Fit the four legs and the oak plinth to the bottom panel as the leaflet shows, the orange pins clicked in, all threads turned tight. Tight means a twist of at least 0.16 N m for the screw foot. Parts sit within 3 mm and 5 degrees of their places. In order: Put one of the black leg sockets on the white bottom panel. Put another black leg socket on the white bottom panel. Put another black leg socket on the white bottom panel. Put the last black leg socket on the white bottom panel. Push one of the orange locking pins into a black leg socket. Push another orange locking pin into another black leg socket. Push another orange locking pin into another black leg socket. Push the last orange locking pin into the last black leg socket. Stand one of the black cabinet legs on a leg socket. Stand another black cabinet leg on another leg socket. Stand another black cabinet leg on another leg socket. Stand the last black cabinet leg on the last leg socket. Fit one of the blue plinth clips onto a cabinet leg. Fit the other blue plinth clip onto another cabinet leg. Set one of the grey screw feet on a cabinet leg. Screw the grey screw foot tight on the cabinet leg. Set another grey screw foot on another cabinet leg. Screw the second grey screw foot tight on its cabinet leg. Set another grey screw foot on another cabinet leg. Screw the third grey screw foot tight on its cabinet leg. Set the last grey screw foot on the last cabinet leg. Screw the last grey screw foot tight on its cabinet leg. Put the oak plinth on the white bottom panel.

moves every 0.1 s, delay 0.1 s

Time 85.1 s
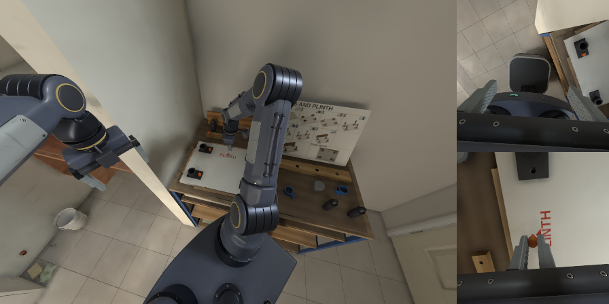C552 R501664380500600501476501403013e525548335 L426593303500600500569500573110e426533224 E454552

R516500442
R516500443
R515501442
R515501444
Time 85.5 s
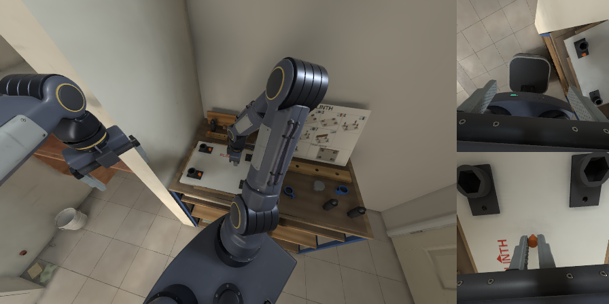C552 R508664355500600500476501403013e530540321 L426593303500600500569500573110e426533225 E454552

R514500448
R511500459
R507500471
R504500484
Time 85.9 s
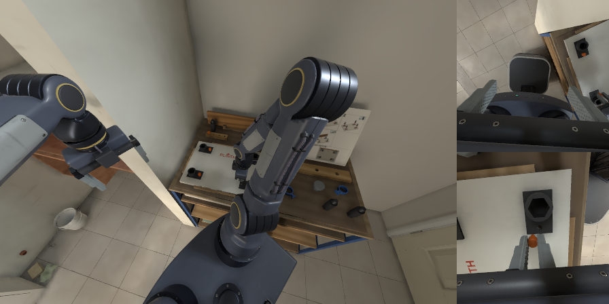C552 R513665336500600500476500403013e534536310 L426593303500600500569500573110e426533225 E454552

hold
hold
hold
hold
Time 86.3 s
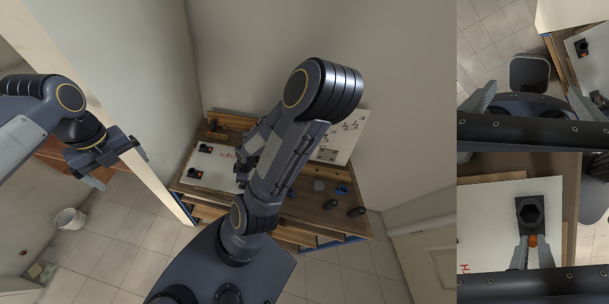C552 R514665333500600500476500403013e534535307 L426593303500600500569500573110e426533225 E454552

R500503499
R500508500
R500510500
R500509499
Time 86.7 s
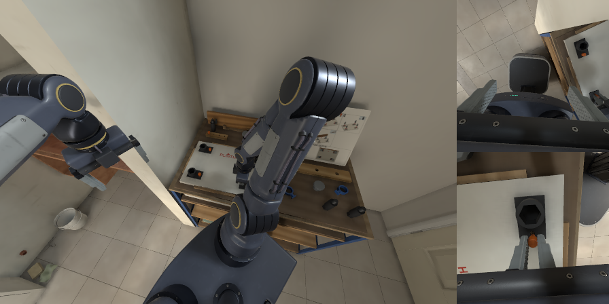C552 R514667333500600500476500403013e534536310 L426593303500600500569500573110e426533225 E454552

R500508499
R500507499
R500505499
hold
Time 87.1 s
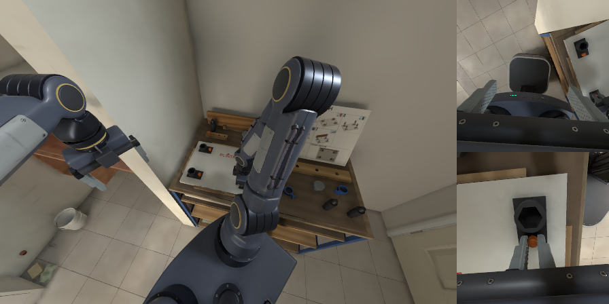C552 R514671333500600500476500403013e532538316 L426593303500600500569500573110e426533225 E454552

hold
R500504499
R500508499
R500510499
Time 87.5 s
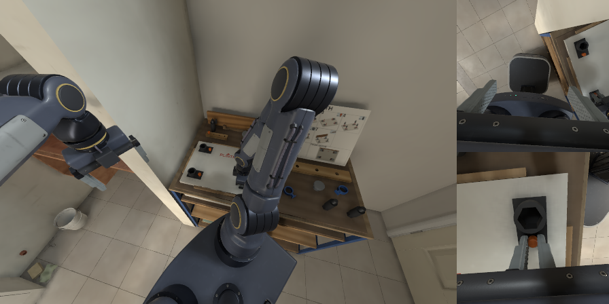C552 R514671333501600500476500403013e531538317 L426593303500600500569500573110e426533225 E454552

R500510499
R499508499
hold
hold
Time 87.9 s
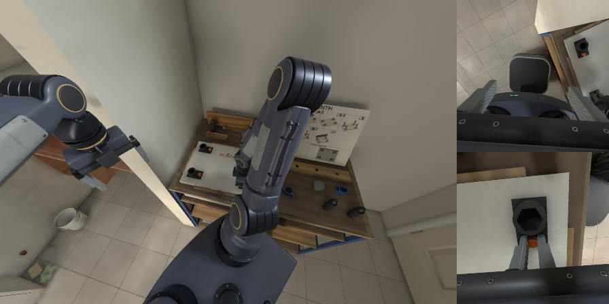C552 R514673334501600500476500403013e530539320 L426593303500600500569500573110e426533225 E454552

R500508499
R500507499
R500502500
R500498500
R500497499
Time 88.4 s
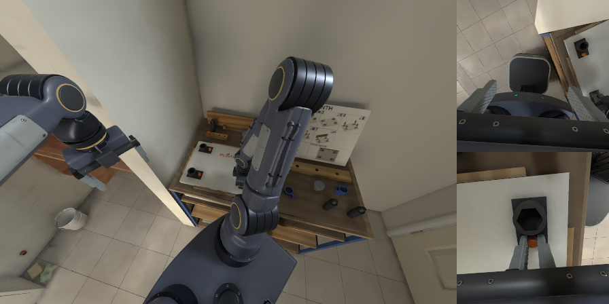C552 R514672333500600500476500403013e530539319 L426593303500600500569500573110e426533225 E454552

hold
hold
hold
R499497499500500500517
hold
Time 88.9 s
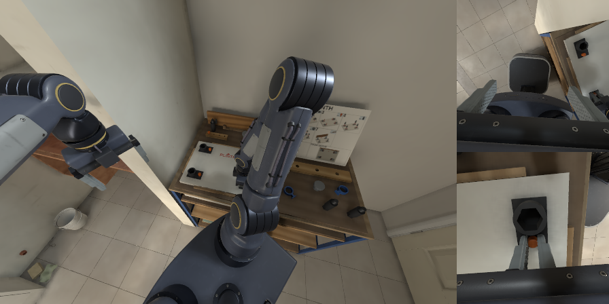C552 R514672333500600500476500403013e531539318 L426593303500600500569500573110e426533225 E454552

hold
hold
hold
hold
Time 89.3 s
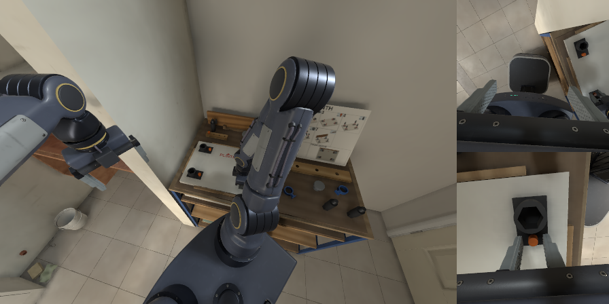C552 R514672333500600500476500403030e531539318 L426593303500600500569500573110e426533225 E454552

R501499499
hold
hold
hold
R499490501
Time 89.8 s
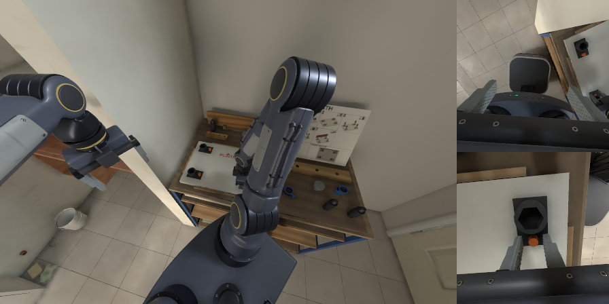C552 R514672333500600500476500403030e531538318 L426593303500600500569500573110e426533225 E454552

R497482506501501500500
R490484518501507500500
R482490531500514500500
R476492542500518500500
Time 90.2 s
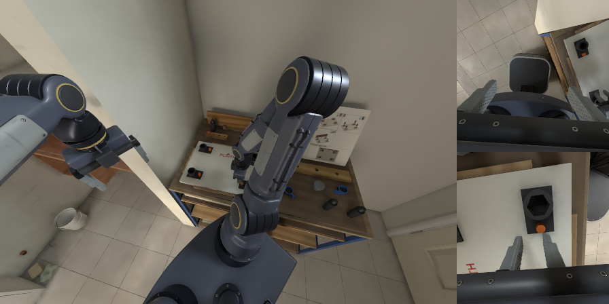C552 R511666340500600500469501405030e533537313 L426593303500600500569500573110e426533225 E454552

R474492547500519500500
R474492548500520501500e491511526
R474492547500520501500
R475492548500520500500
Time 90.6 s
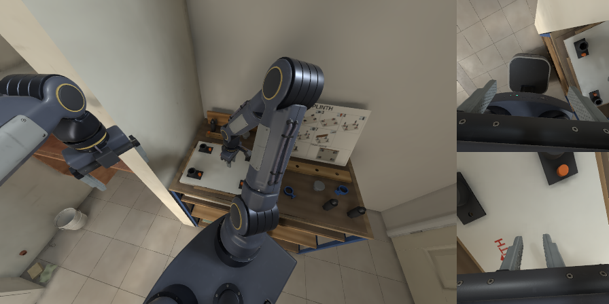C552 R500663360500600500442500418030e529540322 L426593303500600500569500573110e426533225 E454552

R474492548501519500500
R474491548501519500500
R475491547501519500500
R474492547501519500500
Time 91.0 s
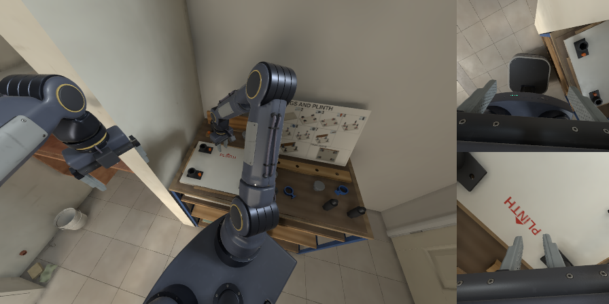C552 R487659384501600500419500442030e519548336 L426593303500600500569500573110e426533224 E454552

R474492547501519500500
R474492548501519500500
R475492547501518501500
R475492546501519501500
